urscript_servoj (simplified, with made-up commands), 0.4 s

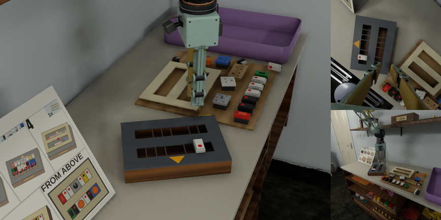R joints 0 53 79 0 48 -33, 957 -8 138, 0 0 -100, 54 -84 0, 38. Torso joints 176. Base. Camera 614 936 758, 35 -75 -56, -91 -41 -1
servoj([0.0072, 0.9285, 1.3734, -0.0041, 0.8410, -0.5781])
rq_move(199)
set_torso([0.176])
set_base([0.000, 0.000, 0.0000])

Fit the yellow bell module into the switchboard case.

servoj([0.0285, 0.9260, 1.3836, -0.0020, 0.8330, -0.0413])
rq_move(169)
